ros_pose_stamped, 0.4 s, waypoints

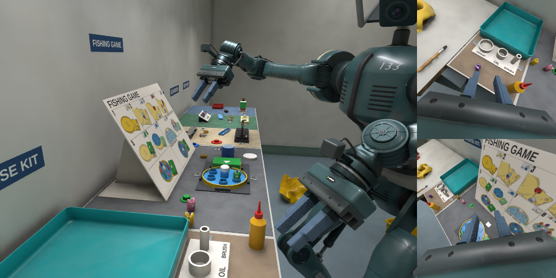R 532 -225 243, 62 38 -68, 53 -85 0, 35. L 527 280 99, 72 -6 -69, -9 -100 -1, 33. Base. Camera 770 595 374, -29 -91 -30, -95 30 1
right_pose: {position: {x: 0.5325, y: -0.2248, z: 0.2431}, orientation: {x: -0.882, y: -0.251, z: -0.383, w: 0.109}}
right_gripper: {position: 0.0349}
left_pose: {position: {x: 0.5272, y: 0.2804, z: 0.0987}, orientation: {x: 0.919, y: -0.043, z: 0.391, w: 0.015}}
left_gripper: {position: 0.0331}
base: {forward: 0.0000, left: 0.0000, turn_left: 0.000}

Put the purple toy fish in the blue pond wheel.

right_pose: {position: {x: 0.5326, y: -0.2250, z: 0.2429}, orientation: {x: -0.882, y: -0.251, z: -0.383, w: 0.109}}
left_pose: {position: {x: 0.5419, y: 0.3127, z: 0.0653}, orientation: {x: 0.907, y: -0.119, z: 0.400, w: 0.050}}
left_gripper: {position: 0.0336}
base: {forward: 0.0000, left: 0.0001, turn_left: 0.000}
